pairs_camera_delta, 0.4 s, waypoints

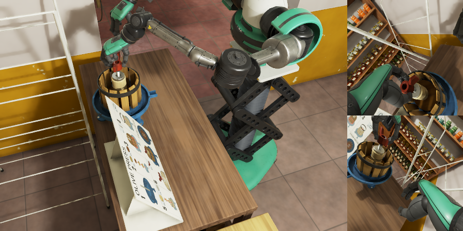R -215 -353 1373, -2 68 74, -77 46 -44, 26, tips 15 26 124, 24 67 125, 6 67 125, -10 40 66, -21 39 60. L -210 -192 1182, -2 67 74, 100 6 -2, 29, tips 15 -23 124, 24 -67 125, 6 -68 125, -10 -42 56, -22 -42 51. Base. Camera 1018, 2 -67 -74

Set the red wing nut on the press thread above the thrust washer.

R: position x=+0 y=+0 z=+0 rotation rx=-0.1 ry=+0.6 rz=+0.2 grip=-1 thumb thumb_x=+0 thumb_y=+0 thumb_z=+0 index index_x=+0 index_y=+0 index_z=+0 middle middle_x=+0 middle_y=+0 middle_z=-1 ring ring_x=+0 ring_y=+0 ring_z=-1 little little_x=+0 little_y=+0 little_z=-1 | L: position x=-1 y=+2 z=+2 grip=-14 thumb thumb_x=+1 thumb_y=-17 thumb_z=-4 index index_x=-1 index_y=+9 index_z=-2 middle middle_x=+0 middle_y=+7 middle_z=-2 ring ring_x=+0 ring_y=+0 ring_z=+0 little little_x=+1 little_y=+1 little_z=+1 | base forward=+0 left=+1 turn_left=+0.0
